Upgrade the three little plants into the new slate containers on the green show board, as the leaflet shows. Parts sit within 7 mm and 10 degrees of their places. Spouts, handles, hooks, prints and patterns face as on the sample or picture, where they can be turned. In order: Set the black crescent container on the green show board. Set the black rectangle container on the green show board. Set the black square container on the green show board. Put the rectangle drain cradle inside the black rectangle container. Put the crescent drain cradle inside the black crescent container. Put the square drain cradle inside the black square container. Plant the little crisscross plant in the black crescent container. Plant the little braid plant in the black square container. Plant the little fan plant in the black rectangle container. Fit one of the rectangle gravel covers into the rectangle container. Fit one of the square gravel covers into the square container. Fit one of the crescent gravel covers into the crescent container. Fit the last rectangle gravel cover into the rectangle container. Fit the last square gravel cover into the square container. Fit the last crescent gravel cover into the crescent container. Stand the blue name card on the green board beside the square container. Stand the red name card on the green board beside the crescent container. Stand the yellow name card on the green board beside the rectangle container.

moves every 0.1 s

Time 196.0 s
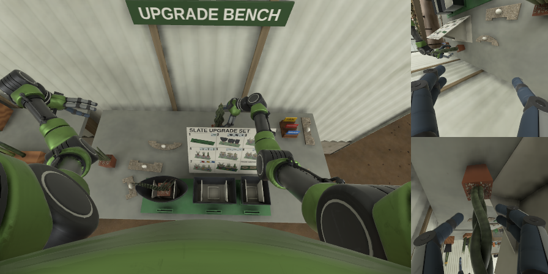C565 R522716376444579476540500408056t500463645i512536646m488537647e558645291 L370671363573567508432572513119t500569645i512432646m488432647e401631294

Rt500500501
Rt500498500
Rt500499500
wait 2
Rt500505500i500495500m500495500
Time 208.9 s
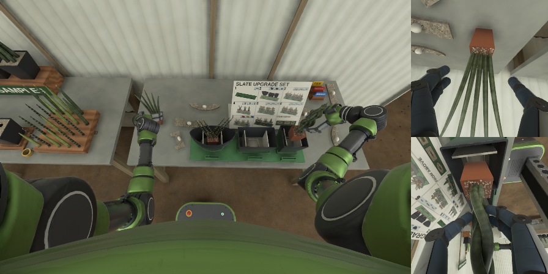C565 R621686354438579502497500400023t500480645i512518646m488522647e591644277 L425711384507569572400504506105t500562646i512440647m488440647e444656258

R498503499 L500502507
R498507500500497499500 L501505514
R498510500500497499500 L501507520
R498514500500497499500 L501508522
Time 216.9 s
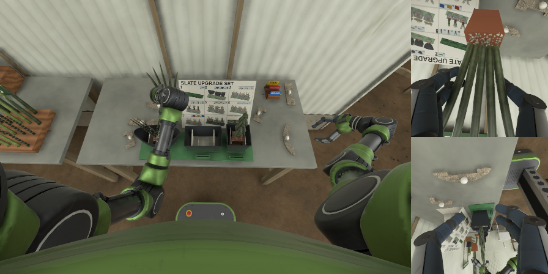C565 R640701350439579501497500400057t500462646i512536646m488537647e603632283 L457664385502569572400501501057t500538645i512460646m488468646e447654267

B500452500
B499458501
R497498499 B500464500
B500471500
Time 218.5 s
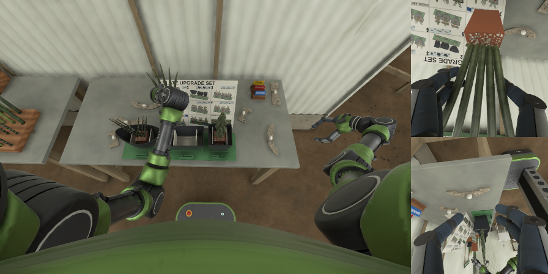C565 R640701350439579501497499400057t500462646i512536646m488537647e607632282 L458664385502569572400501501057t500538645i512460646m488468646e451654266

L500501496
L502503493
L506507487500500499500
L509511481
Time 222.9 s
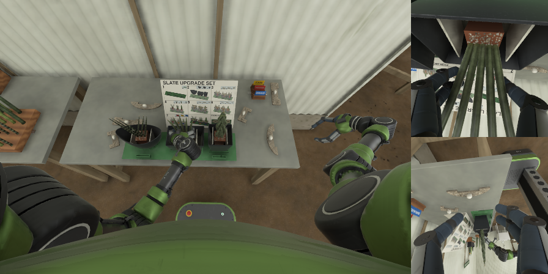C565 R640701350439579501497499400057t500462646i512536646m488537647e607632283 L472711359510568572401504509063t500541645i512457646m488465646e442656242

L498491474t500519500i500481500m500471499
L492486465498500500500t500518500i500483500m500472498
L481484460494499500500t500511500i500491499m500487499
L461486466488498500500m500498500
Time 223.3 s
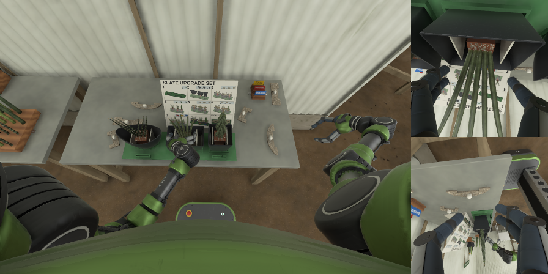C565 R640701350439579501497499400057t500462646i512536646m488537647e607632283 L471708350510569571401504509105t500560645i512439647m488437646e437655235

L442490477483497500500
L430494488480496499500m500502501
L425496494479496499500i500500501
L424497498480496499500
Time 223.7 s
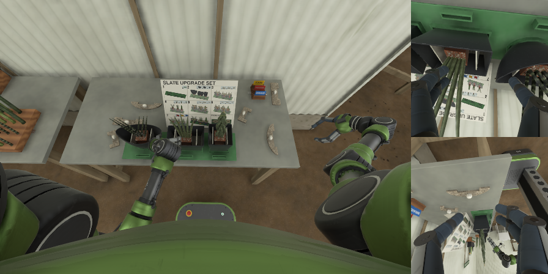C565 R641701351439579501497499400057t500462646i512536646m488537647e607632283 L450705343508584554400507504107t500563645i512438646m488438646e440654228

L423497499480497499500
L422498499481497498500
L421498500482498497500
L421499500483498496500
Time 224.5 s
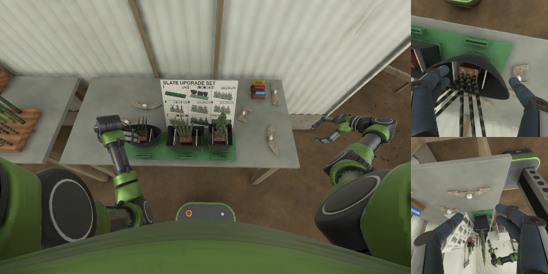C565 R641701350439579501497499400057t500462646i512536646m488537647e607632283 L398704342515597517401515496107t500563645i512438647m488438647e442656255

L421496505487500494500
L422495507488499494500
L424495508489499494500
L432495508490498494500
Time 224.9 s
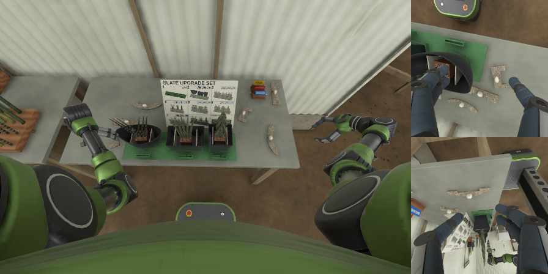C565 R641701350439579501497499400057t500462646i512536646m488537647e607632282 L372703344523597503403523493107t500563645i512438647m488438647e427651273

L443495507492499495500
L459495506495499497500
L474496503
L487498501499499500500
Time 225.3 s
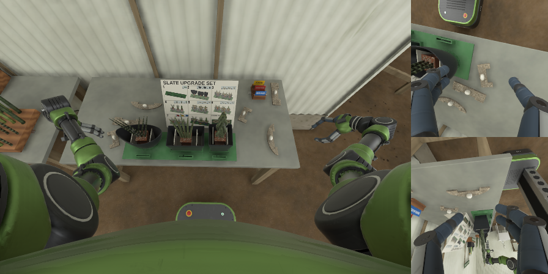C565 R641700350439579501497499400057t500462646i512536646m488537647e608632282 L356702346528596496404527490107t500563645i512438647m488438647e414643284

L495499500
hold
hold
hold
hold
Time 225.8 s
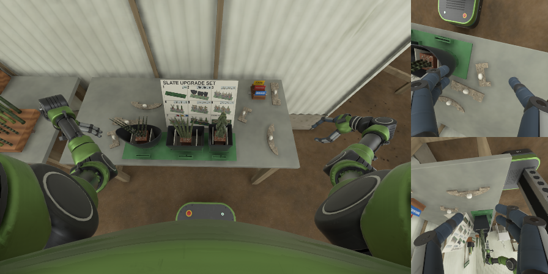C565 R641700350439579501497499400057t500462646i512536646m488537647e607632282 L355702347527596496404527490107t500563645i512438647m488438647e412642285

hold
L501499499
hold
hold
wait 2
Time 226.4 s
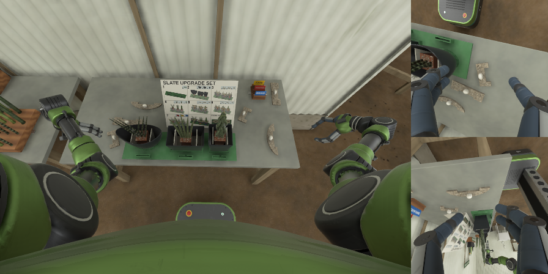C565 R641700350439579501497499400057t500462646i512536646m488537647e607632282 L355701347527596496404527490107t500563645i512438647m488438647e413642285

B501500500
B506500500
R500499499 B513500500
B520500500
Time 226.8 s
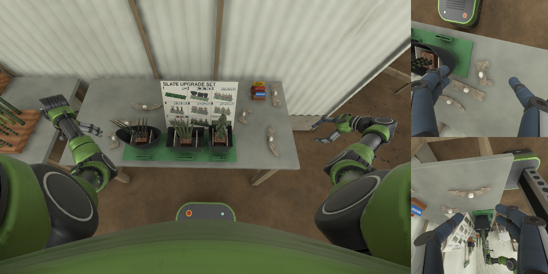C565 R641700351439579502497500400057t500462646i512536646m488537647e608632283 L355701348527596496404527490107t500563645i512438647m488438647e413642286

B526500500
B532500500
B537500500
B542500500
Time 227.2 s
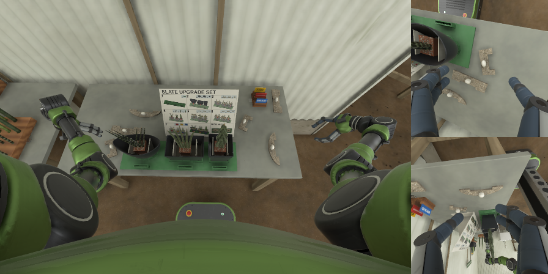C565 R641700351439579501497499400057t500462646i512536646m488537647e608632281 L355702347527596496404527490107t500563645i512438647m488438647e413642284

B546500500
B550500499
B553499499
B555499500
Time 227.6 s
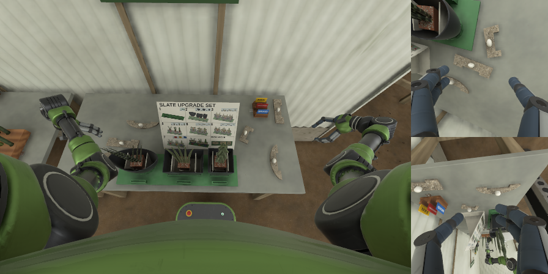C565 R641700351439579501497500400057t500462646i512536646m488537647e608632283 L355701347527596496404527490107t500563645i512438647m488438647e413642286

B557500500
B558500500
B557500500
B556500500
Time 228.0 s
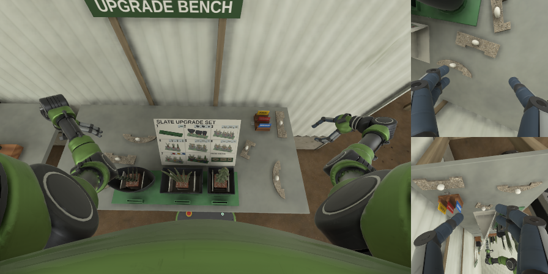C565 R641701350439579501497499400057t500462646i512536646m488537647e607632279 L355702347527596496404527489107t500563645i512438647m488438647e413642282

B554500500
B552500500
B549500500
B545500499
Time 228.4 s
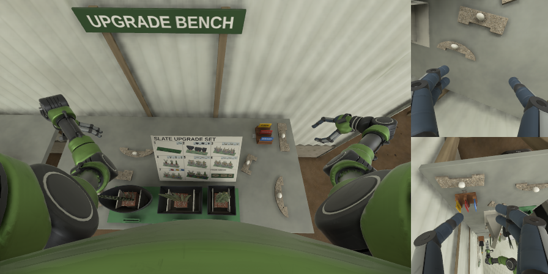C565 R641700350439579501497499400057t500462646i512536646m488537647e607632279 L355702347527596496404527489107t500563645i512438647m488438647e413642282

B540500500
B535500500
B529500500
B523500500
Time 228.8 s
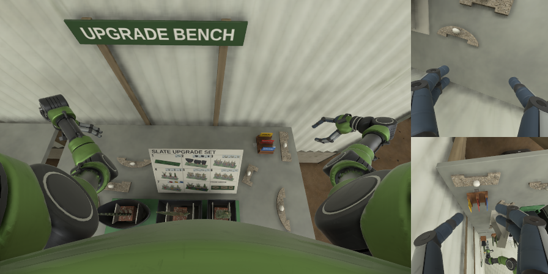C565 R641701349439579501497499400057t500462646i512536646m488537647e607632281 L355702346527596496404527489107t500563645i512438647m488438647e413642284

B517500500
B511499500
hold
hold
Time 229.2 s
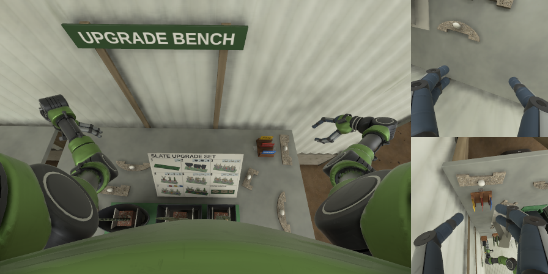C565 R641700349439579501497499400057t500462646i512536646m488537647e607632281 L355702346527596496404527489107t500563645i512438647m488438647e413642284

L500499498
hold
hold
hold
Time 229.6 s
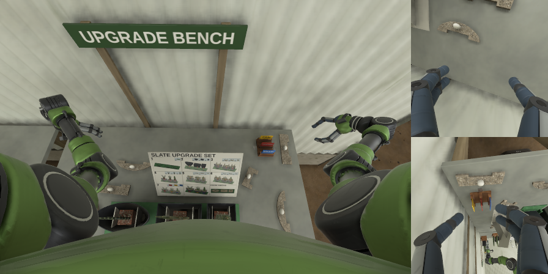C565 R641700350439579501497500400057t500462646i512536646m488537647e608632283 L355702347527596496404527490107t500563645i512438647m488438647e413642286

hold
hold
hold
R499499498500499500500t500501500i500499501m500499500
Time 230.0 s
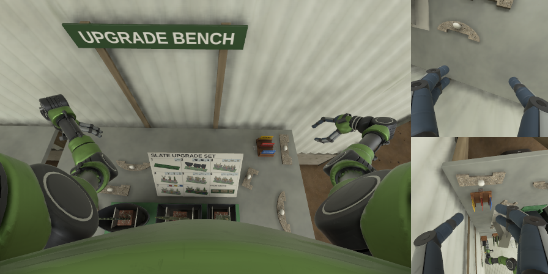C565 R641700350439579501497499400057t500462646i512536646m488537647e607632282 L355702347527596496404527490107t500563645i512438647m488438647e413642285

R498500498501495498500t500505500i500495501m500495500
R495502499502489496500i500495500
R492506499503480492500t500505500i500495500m500494500
R488509499505472490500t500502499i500498499m500498499
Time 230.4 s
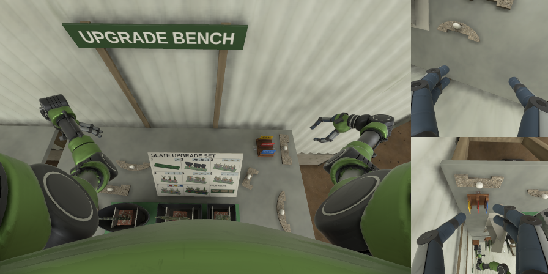C565 R639702350444583494512501401047t500467646i512531647m488532647e607631284 L355702347527596496404527490107t500563645i512438647m488438647e413642285

R487511498506466488500t500506499i500495499m500495499
R486512497506463488500t500502500i500498500m500498500
R487512497506462488500t500505499i500496499m500496499
R487512498506461489500t500499500i500501500m500500501
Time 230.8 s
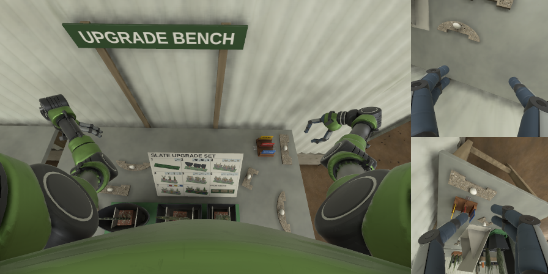C565 R636707349462591480553503415040t500471645i512528646m488528646e606629289 L355702347527596496404527490107t500563645i512438647m488438647e413642285

R487513499506461490500i500501500m500501500
R487513499505461490500t500498501
R488514499505461491500
R489514499505461491500
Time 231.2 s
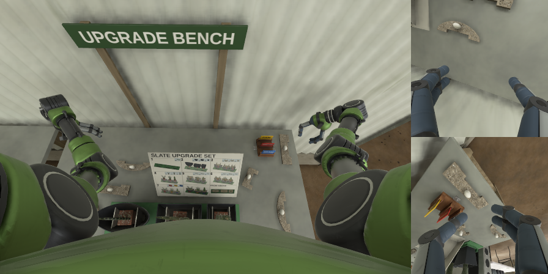C565 R632712349485595473585499448043t500470646i512529646m488530647e602629293 L355702347527596496404527490107t500563645i512438647m488438647e413642285

R489515499504461492500
R489515499504461493500
R490515499503460493500
R490515500503460494500
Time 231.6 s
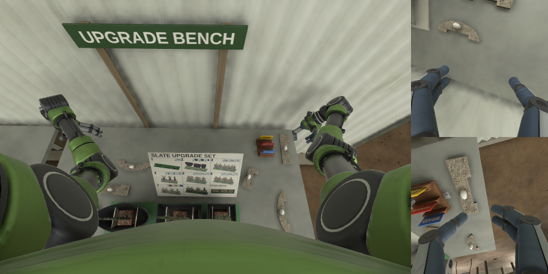C565 R629717349505597475599492492043t500470646i512529646m488530646e596631296 L355702347527596496404527490107t500563645i512438647m488438647e413642285

R491515500503460494500
R491514500502460495500
R491514500502460495500
R491514499501460495500
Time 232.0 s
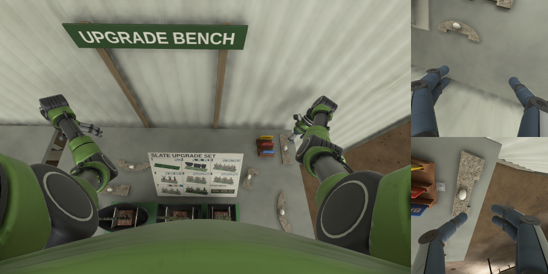C565 R627722350521596484592486538043t500470646i512529646m488530646e589634296 L355702347527596496404527490107t500563645i512438647m488438647e413642285

R491513498501460496500
R490511497500460497500
R490510497499460498500
R490509497498460498500
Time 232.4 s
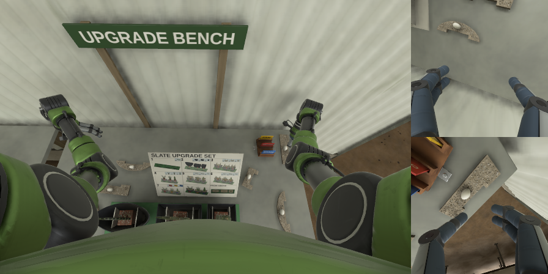C565 R624726349529596497564483575043t500470646i512529646m488530646e582639293 L355702347527596496404527490107t500563645i512438647m488438647e413642285

R490508496497460498500
R490508494497460499500
R489509493496460499500
R489511492496463500500
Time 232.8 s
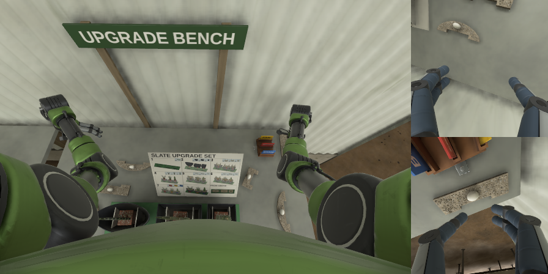C565 R620730348530595507522486596043t500470646i512529646m488530646e576644287 L355702347527596496404527490107t500563645i512438647m488438647e413642285

R492513494497473500500
R496513496
R499510498
hold
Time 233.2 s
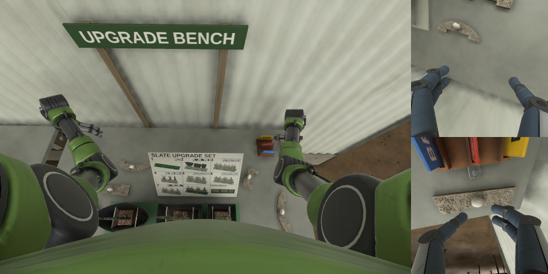C565 R619734347528595510505488599043t500470646i512529646m488530646e573646285 L355702347527596496404527490107t500563645i512438647m488438647e413642285

hold
R500500499500500500500
hold
hold
R500503499
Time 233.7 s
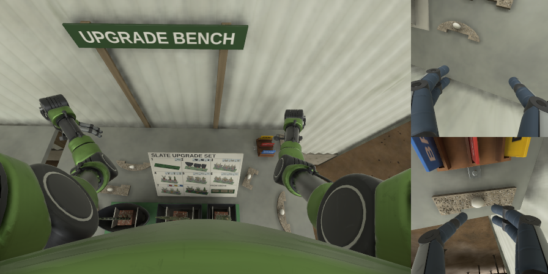C565 R619734347528595510504488599043t500470646i512529646m488530646e573646285 L355702347527596496404527490107t500563645i512438647m488438647e413642285

R500508499
R500515499
R500519499
R501520499501500499500
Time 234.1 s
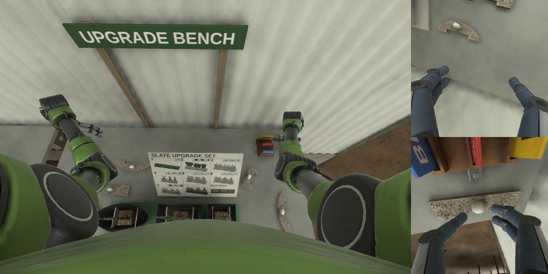C565 R619739347528595510505488599043t500470646i512529646m488530646e574645287 L355702347527596496404527490107t500563645i512438647m488438647e413642285

R501517499
R500513499
R500508499500500500500
hold
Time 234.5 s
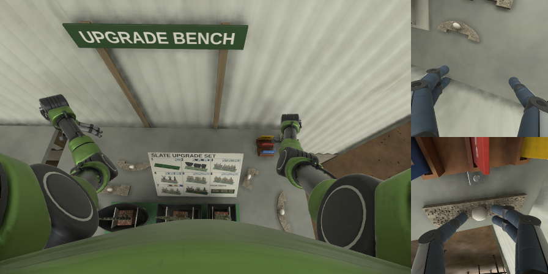C565 R619743347529595510504488599043t500470645i512529646m488530646e575643291 L355702347527596496404527490107t500563645i512438647m488438647e413642285

hold
hold
hold
Rt500505500i500496500m500495500
hold
